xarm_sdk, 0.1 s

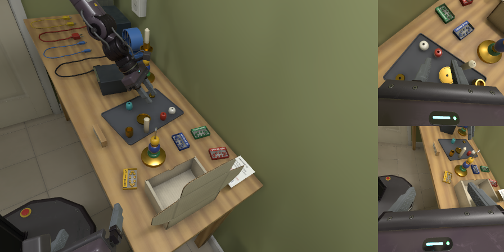R 354 -191 211, 10 82 -57, 91 16 38, 110. L 536 287 118, 56 -29 -78, -45 -89 0, 40. Base. Camera 434 -366 713, 27 61 -74, 96 -22 17
right.set_servo_cartesian([353.7, -191.0, 210.9, 146.1, -47.0, 125.8])
right.set_gripper_position(850)
left.set_servo_cartesian([535.7, 287.2, 118.2, 179.8, -38.7, -26.9])
left.set_gripper_position(310)
base.move(0.0, 0.0, 0.0)

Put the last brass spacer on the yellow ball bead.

right.set_servo_cartesian([353.8, -190.6, 210.7, 146.2, -47.0, 125.8])
left.set_servo_cartesian([545.5, 340.2, 111.4, 179.7, -38.7, -31.9])
base.move(-0.1, 0.0, 0.0)
